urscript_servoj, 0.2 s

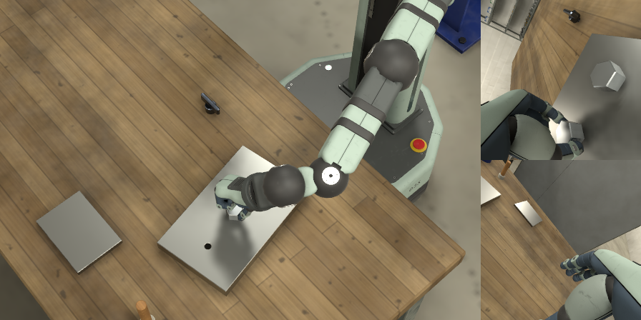R joints 156 22 69 104 75 -23 -10, 456 -91 303, 0 0 -100, 100 0 0, 81, tips 13 -10 103, 18 89 104, 3 90 105, -11 90 102. L joints 101 25 13 31 -47 -60 -63, 653 271 42, 19 3 -98, -16 99 0, 12, tips 13 -22 104, 14 -56 105, 6 -38 53, -8 -36 47. Torso joints 671. Camera 1050 820 1353, -31 -41 -86, -76 65 -3
servoj([2.7190, 0.3895, 1.2035, 1.8077, 1.3007, -0.4085, -0.1831]) # right
rq_move(0) # right
set_thumb([0.013, -0.010, 0.103]) # right
set_index([0.018, 0.089, 0.104]) # right
set_middle([0.003, 0.090, 0.105]) # right
set_ring([-0.011, 0.090, 0.102]) # right
servoj([1.7652, 0.4311, 0.2229, 0.5390, -0.8215, -1.0484, -1.1029]) # left
rq_move(216) # left
set_thumb([0.013, -0.022, 0.104]) # left
set_index([0.014, -0.056, 0.105]) # left
set_middle([0.006, -0.038, 0.053]) # left
set_ring([-0.008, -0.036, 0.047]) # left
set_torso([0.671])

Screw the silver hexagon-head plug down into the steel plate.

servoj([2.7198, 0.3897, 1.2039, 1.8090, 1.3013, -0.4087, -0.1821]) # right
servoj([1.7786, 0.4264, 0.1907, 0.5591, -0.8263, -1.0228, -1.0785]) # left
rq_move(255) # left
set_thumb([0.015, -0.039, 0.099]) # left
set_index([0.016, -0.038, 0.099]) # left
